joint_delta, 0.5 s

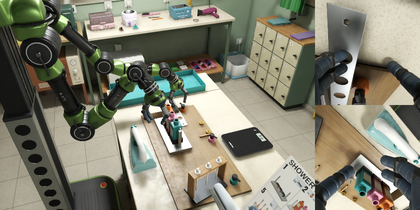R joints 6 5 135 -22 -103 -157, 456 -303 276, 0 0 -100, -75 66 0, 40, tips 0 -29 145, 12 28 147, -12 28 146. L joints -7 30 52 2 -40 -161, 712 105 32, 3 -25 -97, 99 14 0, 60, tips 0 39 145, 12 -38 147, -12 -38 147. Torso joints 754. Base. Camera 236 -1160 1006, 21 78 -59, 96 -28 -3

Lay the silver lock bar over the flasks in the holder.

R500500500500500500501t500500500i500501500m500501500 L513491526510484478499t500500500i500500500m500500500 B500500500
